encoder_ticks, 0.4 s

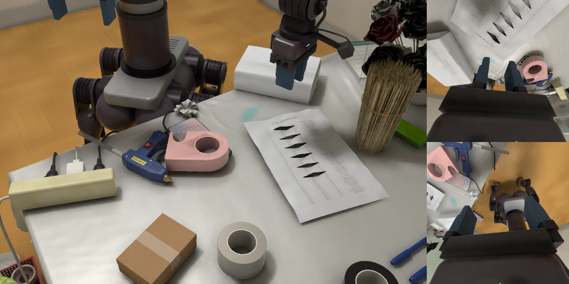R joints 110 32 -69 107 -87 94 -81, 522 87 299, 0 0 -100, 0 -100 0, 94. L joints -19 93 24 120 86 -74 90, 458 499 170, 0 0 -100, 90 -44 0, 32. Torso joints 155. Camera 1212 503 658, -72 -16 -68, -22 97 0
3296,2408,1262,3271,1056,3119,1132,94,1831,3105,2316,3411,3031,1210,3076,32,155

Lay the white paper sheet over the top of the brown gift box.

3297,2407,1260,3269,1057,3118,1131,94,2048,3142,2032,3301,3040,1294,3322,32,155
